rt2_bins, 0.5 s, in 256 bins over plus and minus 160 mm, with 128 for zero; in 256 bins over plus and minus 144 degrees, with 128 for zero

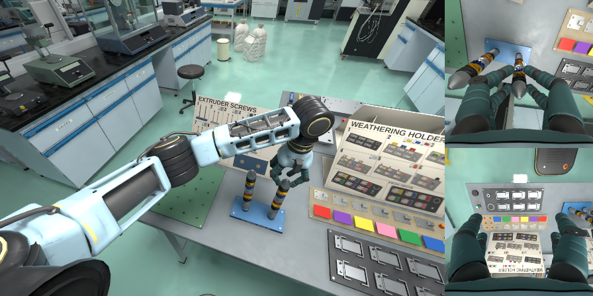R 359 -427 432, 0 0 -100, 0 100 0, 112, tips 19 -66 131, 19 66 131, -19 66 131, -19 -66 131. L 484 -51 237, 0 0 -100, 18 -98 0, 13, tips 19 15 131, 19 -15 131, -19 -18 132, -19 19 132. Base. Head 19 46. Camera 130 23 687, 66 23 -72, 32 -95 0

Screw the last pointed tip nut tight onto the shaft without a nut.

0 128 128 128 128 128 128 0 128 128 128 128 128 128 128 128 128 128 128 128 128 126 127 128 128 120 255 128 122 125 128 137 123 128 140 122 128 117 122 128 128 128 128 128
